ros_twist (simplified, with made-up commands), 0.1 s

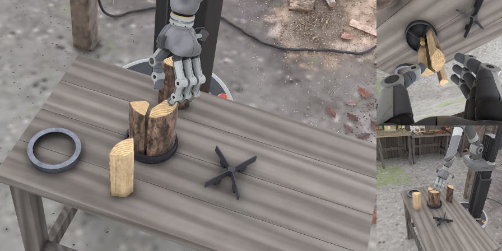R 534 364 237, 36 15 -92, 22 95 23, 65, tips 0 -45 175, 30 44 178, 0 43 178, -30 43 178. Camera 1458 969 1369, -57 -33 -75, -58 81 8

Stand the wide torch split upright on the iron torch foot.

twist: {linear: {x: -0.096, y: -0.050, z: 0.101}, angular: {x: 0.72, y: 0.47, z: -0.53}}
gripper: {position: 0.065}
thumb: {thumb_x: 0.000, thumb_y: 0.000, thumb_z: 0.000}
index: {index_x: 0.000, index_y: 0.000, index_z: 0.000}
middle: {middle_x: 0.000, middle_y: 0.000, middle_z: 0.000}
ring: {ring_x: 0.000, ring_y: 0.000, ring_z: 0.000}
